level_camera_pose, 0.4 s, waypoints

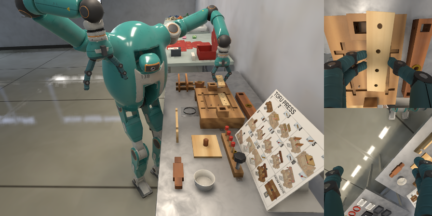R -221 280 695, 0 100 0, 80 0 60, 126, tips 0 -75 146, 12 74 147, -12 74 147. L 346 505 1185, 1 100 1, 99 -1 -12, 34, tips 0 25 145, 12 -26 146, -12 -26 146. Base. Camera 1418, -2 51 86, 100 5 0
R445570424500600500580500560126t500500500i500500500m500500500 L587626546501600501599499488034t500500500i500500500m500500500 B500500500

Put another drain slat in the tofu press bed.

L572634526501600501599499488020t500483494i500514496m500512497
